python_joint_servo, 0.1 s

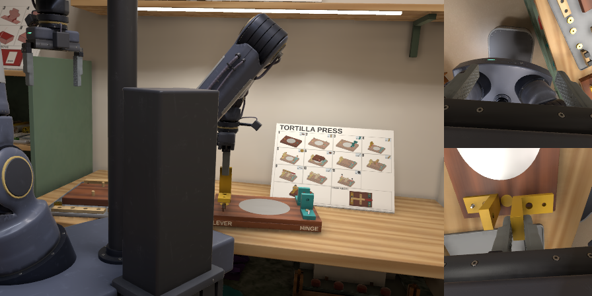R joints -8 -30 -61 121 -43 63 106, 113 -492 150, 0 0 -100, -59 81 0, 16. L joints -60 23 -6 75 -9 99 55, 304 -53 404, 0 0 -100, 0 -100 0, 110. Torso joints 579. Base. Camera -648 466 436, 62 -76 -17, -77 -64 4
right.servo_j([-0.131, -0.527, -1.072, 2.117, -0.758, 1.096, 1.856])
right.gripper.move(0.016)
left.servo_j([-1.052, 0.403, -0.097, 1.310, -0.162, 1.719, 0.957])
left.gripper.move(0.110)
torso.move(0.579)
base.move(0.000, 0.000, 0.000)

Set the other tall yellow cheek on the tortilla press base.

right.servo_j([-0.153, -0.512, -1.120, 2.129, -0.765, 1.056, 1.854])
right.gripper.move(0.000)
